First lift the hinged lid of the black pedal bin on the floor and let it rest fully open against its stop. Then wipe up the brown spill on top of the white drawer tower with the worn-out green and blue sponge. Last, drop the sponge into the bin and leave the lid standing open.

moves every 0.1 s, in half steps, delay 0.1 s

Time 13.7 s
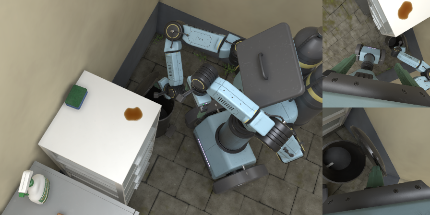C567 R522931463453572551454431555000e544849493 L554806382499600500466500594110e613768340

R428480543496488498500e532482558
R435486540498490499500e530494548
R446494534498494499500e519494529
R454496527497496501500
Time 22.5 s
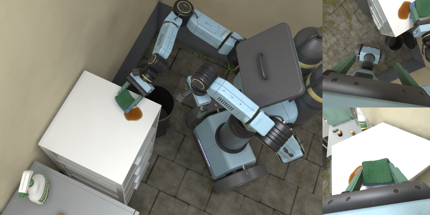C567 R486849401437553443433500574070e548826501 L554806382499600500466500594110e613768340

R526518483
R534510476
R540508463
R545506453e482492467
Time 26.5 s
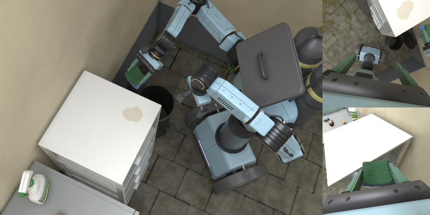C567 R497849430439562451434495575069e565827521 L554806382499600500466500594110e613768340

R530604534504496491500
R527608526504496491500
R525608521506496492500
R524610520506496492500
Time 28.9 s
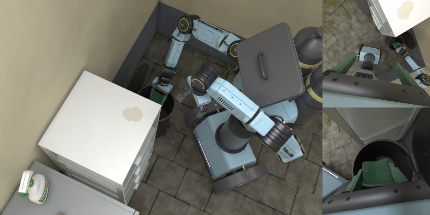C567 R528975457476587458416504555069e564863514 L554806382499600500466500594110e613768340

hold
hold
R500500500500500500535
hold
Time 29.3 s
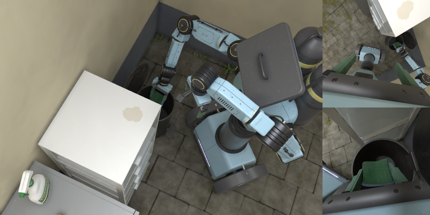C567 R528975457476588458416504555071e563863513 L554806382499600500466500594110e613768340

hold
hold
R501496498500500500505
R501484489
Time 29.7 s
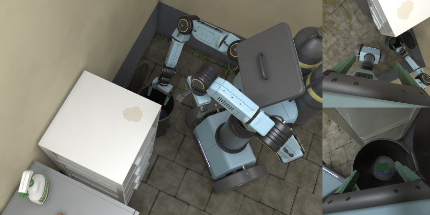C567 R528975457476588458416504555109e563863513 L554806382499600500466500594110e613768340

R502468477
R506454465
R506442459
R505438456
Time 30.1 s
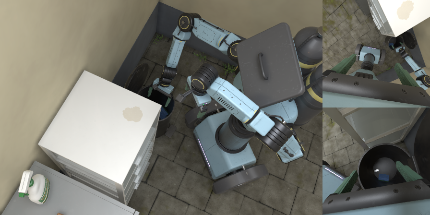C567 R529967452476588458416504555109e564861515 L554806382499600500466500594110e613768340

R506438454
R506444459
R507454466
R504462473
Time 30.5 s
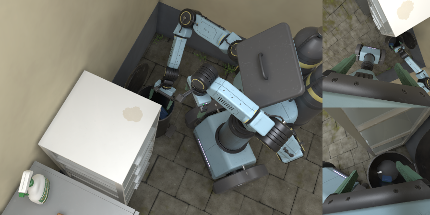C567 R530955443476588458417504555109e565857517 L554806382499600500466500594110e613768340

R503472479
R502484487
hold
hold
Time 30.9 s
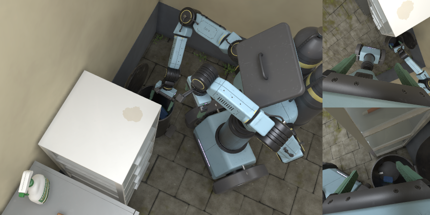C567 R531950439476588458416504555109e564855517 L554806382499600500466500594110e613768340

hold
hold
hold
hold
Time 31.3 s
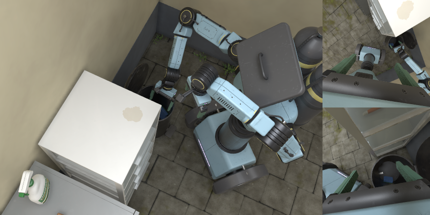C567 R531950439476588458416504555109e564855517 L554806382499600500466500594110e613768340

hold
hold
hold
hold
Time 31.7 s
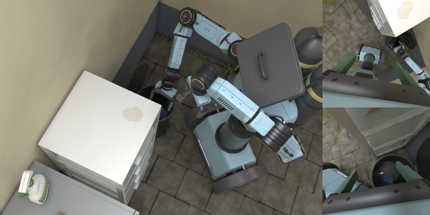C567 R531950439476588458416504555109e564855517 L554806382499600500466500594110e613768340

hold
hold
hold
hold
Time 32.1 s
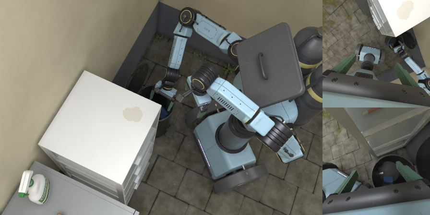C567 R531950439477588458416504555109e564855517 L554806382499600500466500594110e613768340

hold
hold
hold
hold
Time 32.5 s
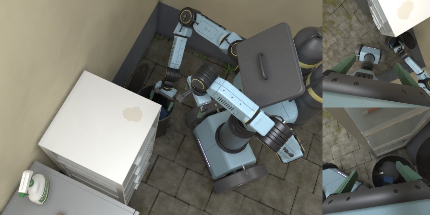C567 R531950439477588458416504555109e564855517 L554806382499600500466500594110e613768340

done
